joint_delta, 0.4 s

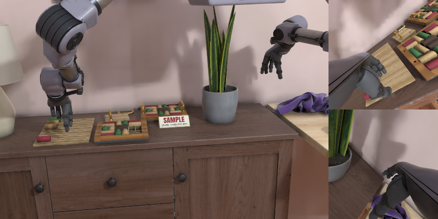R joints -37 28 137 9 -61 23, 301 -328 185, 0 1 -100, 100 0 0, 96, tips 15 -12 123, 26 105 124, 5 106 125, -16 106 122, -40 102 103. L joints -38 52 101 43 -22 6, 303 504 67, 0 -1 -100, -99 12 0, 38, tips 15 -20 124, 23 -73 126, 5 -73 125, -11 -40 66, -27 -37 59. Torso joints 599. Base. Camera -1003 505 499, 92 -26 -29, -28 -96 -3

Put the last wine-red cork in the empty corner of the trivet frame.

L572533398752486253498t500499500i500501500m500501500r500500501l500500501 B500500500
